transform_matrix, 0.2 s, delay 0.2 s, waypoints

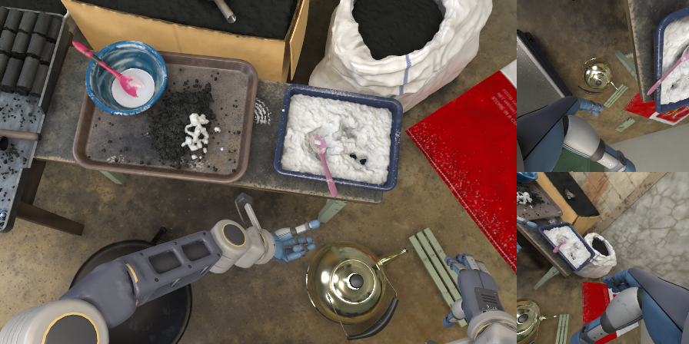R 565 -157 801, 0 0 -100, 100 0 0, 81, tips 13 -10 103, 18 89 104, 3 90 105, -11 90 102. L 636 64 641, 47 -88 -11, 29 3 96, 81, tips 13 11 103, 20 -88 105, 6 -90 105, -9 -33 55. Camera 507 160 1553, 25 4 -97, 19 -98 1
right matrix: 0.001 1.000 -0.002 0.565 1.000 -0.001 -0.001 -0.157 -0.001 -0.002 -1.000 0.801; gripper: 0.081; thumb: 0.013 -0.010 0.103; index: 0.018 0.089 0.104; middle: 0.003 0.090 0.105; ring: -0.011 0.090 0.102
left matrix: 0.838 0.286 0.465 0.636 0.476 0.035 -0.879 0.064 -0.267 0.958 -0.107 0.641; gripper: 0.081; thumb: 0.013 0.011 0.103; index: 0.020 -0.088 0.105; middle: 0.006 -0.090 0.105; ring: -0.009 -0.033 0.055

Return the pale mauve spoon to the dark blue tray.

done
